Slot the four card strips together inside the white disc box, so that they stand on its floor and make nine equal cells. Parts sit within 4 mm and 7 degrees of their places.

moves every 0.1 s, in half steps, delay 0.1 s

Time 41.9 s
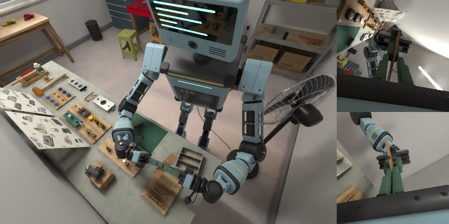C553 R480669298592500462486407465002e419683395 L481670299411497546486407465020e590685321

L502500499500500500480
hold
L500500500
hold
hold
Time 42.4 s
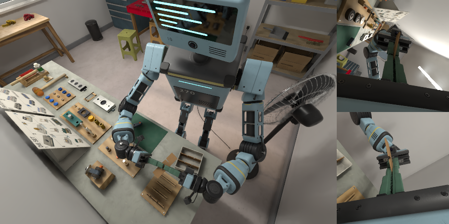C553 R480670298592500462485407465002e419683395 L481670299411496546486407465002e590685321

hold
R500500500498500501518
hold
R500500500500500500500
hold
R490500503 L509500496499500498500
R470500513 L526502491495500496500
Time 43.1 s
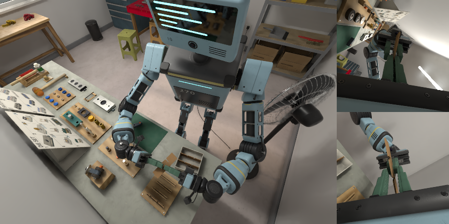C553 R480669298593500462486407466020e419683395 L482670299411497546485407465002e591684321

R446504521503502500500 L532508493491500492500e536486491
R424506525508504501500 L526516505482500483500
R428512517515508504500 L521520514476498478500
R458522494524514505500 L519522518476498475500
R486528478529516505500 L520522517476500475500
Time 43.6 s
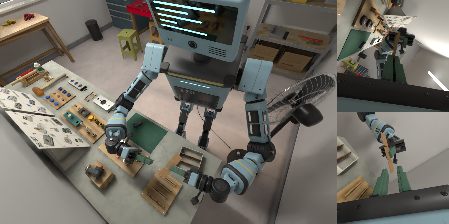C553 R463673302590507456485411456020e412680402 L489675301412519543470407481002e601679318

R498528471530518507500 L524520515475500474500
R501528472532518509500 L522522516475500474500
R502528473532518509500 L522520516473500475500
R499528473530518507500 L522520516473500475500e524464485
R499528473530518507500 L522520516476500475500e521462484
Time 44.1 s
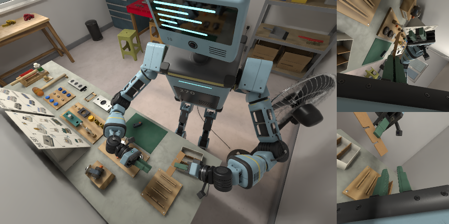C553 R464680294580527447482427435020e408674399 L495681305420550534448415503002e609671315

R499528473532520506500 L522520513476500475500
R499526473532520506500 L522520513475500474500
R501528474530518507500 L524518515475498474500
R499528476530518507500e500464467 L524518515475498477500
R499528476532518509500 L525518513475500477500
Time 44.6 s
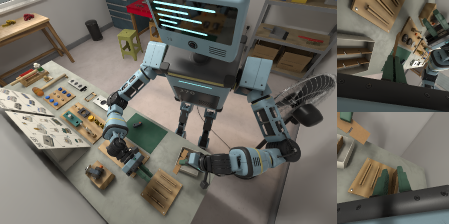C553 R464688286568549445473447419020e408665391 L501686309435573519429432520002e612663312

R499526476532518509500 L525518513475500474500
R500528477530518507500 L524518515475500474500
R499526476530520507500 L522516513476500475500
R499526476530520507500 L524516512476498475500
R500526477530518507500 L525516513475498474500
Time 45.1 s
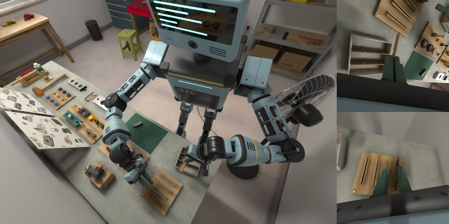C553 R464695280556567451462468413020e413658380 L508691312452588501417455532002e609658309

R501526479530518507500 L525514513475500474500
R500526477530518507500 L524514512475500474500
R500526477530518507500 L525514513476500475500
R499524478530518507500 L525512513475498477500
R500520483528516507500 L523518510477498477500
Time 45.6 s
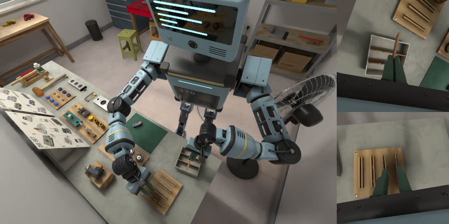C553 R464703273543584466447493416020e425653367 L515695317477594476409487538002e601655306

R500514487519512505500 L519528508481500482500
R501508492511506504500 L512536506488500487500
R500504497 L505538504
L501530502499500498500
R500500500500500500500
